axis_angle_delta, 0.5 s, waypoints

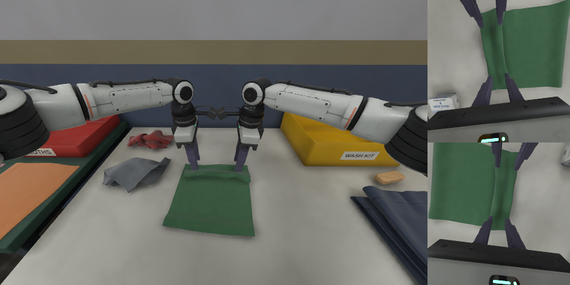R 574 -86 62, 6 9 -99, 100 -4 5, 36. L 581 66 61, 5 -10 -99, -100 4 -5, 36. Base. Head 0 36. Camera 158 0 449, 81 0 -58, 0 -100 0

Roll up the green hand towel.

right position: -2.3 0.1 -2.3; rotation: -0.02 -0.96 0.29 3.7; gripper: 2.4
left position: -2.5 0.1 -2.3; rotation: 0.03 -0.97 0.24 3.8; gripper: 2.4
base: 0.0 0.0 0.0
head: -0.1 0.0
